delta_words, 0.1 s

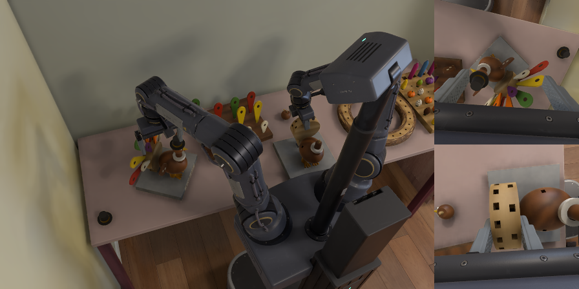R 325 1151 985, 25 97 7, 27 0 -96, 37. L -176 978 753, 0 100 0, -91 0 -42, 110. Base. Camera 1318, 0 79 61, 100 0 0

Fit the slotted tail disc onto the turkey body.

R down 2 tipaway 0 close 36 L right 0 tipaway 0 B500500500
